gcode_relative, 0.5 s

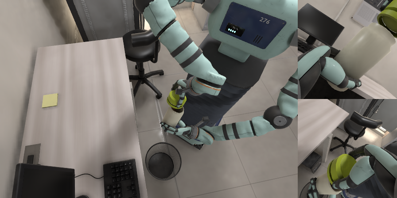R 407 -95 979, 35 -5 -93, -72 -65 -24, 64, tips 12 1 104, 18 77 105, 4 79 105. L 443 -92 830, -18 -98 2, -93 16 -34, 58, tips 13 -7 105, 17 -85 106, 3 -71 106. Camera 743 0 1579, -40 -27 -88, -57 82 1

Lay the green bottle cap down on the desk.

T1 G91 G1 X6.6 Y-14.3 Z-0.2 A18.1 B5.6 C-51.2 S48.7
T2 G91 G1 X-0.1 Y-0.4 Z0.0 A0.0 B0.0 C0.0 S43.5
